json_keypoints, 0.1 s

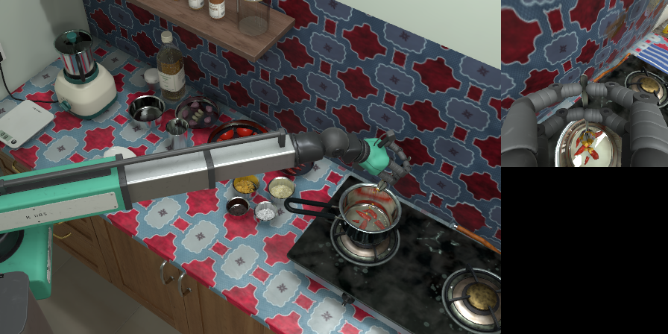R 129 -1030 1158, 5 -82 -58, -100 -6 0, 4, tips 19 -10 130, 18 10 131, -18 5 128, -18 -8 131. Camera -875 -470 2481, 62 -10 -78, -16 -99 0
{"arm": {"points": [123.2, -932.2, 1226.7, 140.8, -1029.5, 1157.7, 117.2, -1030.9, 1157.7], "thumb": [18.8, -9.9, 130.4], "index": [18.4, 9.8, 131.0], "middle": [-18.4, 5.3, 128.1], "ring": [-18.4, -7.6, 130.8]}}

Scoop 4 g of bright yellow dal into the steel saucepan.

{"arm": {"points": [122.4, -910.8, 1239.6, 138.7, -1015.7, 1182.9, 118.7, -1016.9, 1182.8], "thumb": [18.7, -7.2, 128.8], "index": [18.4, 3.3, 127.0], "middle": [-18.4, 3.9, 128.3], "ring": [-18.4, -3.0, 128.0]}}
